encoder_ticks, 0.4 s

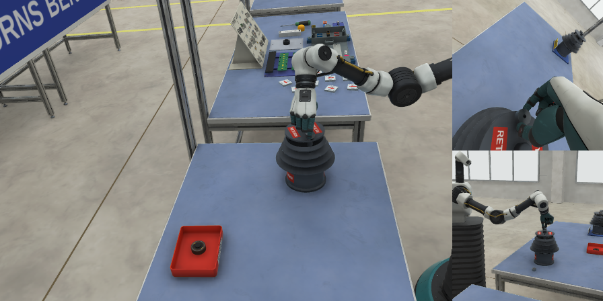R joints 61 24 64 51 -106 -53, 609 -342 225, 0 0 -100, 55 83 0, 11, tips 14 28 124, 16 64 125, 7 43 70, -10 41 62, -21 40 56. Torso joints 348. Base. Camera 1152 620 923, -22 -80 -56, -93 34 -12
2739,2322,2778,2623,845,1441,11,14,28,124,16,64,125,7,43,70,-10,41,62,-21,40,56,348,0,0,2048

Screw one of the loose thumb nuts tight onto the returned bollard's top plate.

2594,2284,3036,2368,944,1927,0,16,40,121,18,51,121,7,43,66,-10,41,58,-21,40,54,348,0,0,2048
